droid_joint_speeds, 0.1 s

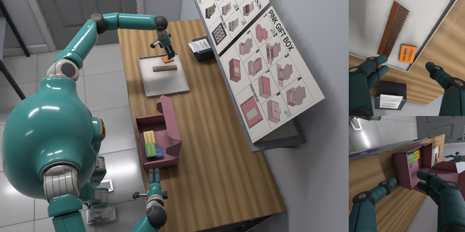R joints 13 74 8 127 116 -66 -48, 357 -215 964, 11 77 -62, 10 61 78, 39, tips 0 -29 145, 12 27 147, -12 28 146. L joints 70 81 -51 76 82 -80 -55, 558 513 911, 18 11 -98, -38 92 4, 73, tips 0 46 146, 12 -45 146, -12 -45 146. Torso joints 447. Base. Camera 282 -591 2120, 16 49 -86, 97 -21 7

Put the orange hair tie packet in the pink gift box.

[-0.01, 0.00, 0.01, 0.00, 0.00, 0.00, 0.00, 0.69, 0.000, 0.000, 0.000, 0.000, 0.000, 0.000, 0.000, 0.000, 0.000, 0.11, -0.19, 0.02, -0.30, -0.06, -0.22, 1.01, 0.47, 0.000, -0.056, 0.000, 0.000, 0.043, 0.000, 0.000, 0.043, 0.000, 0.000, 0.000, 0.000, 0.00]
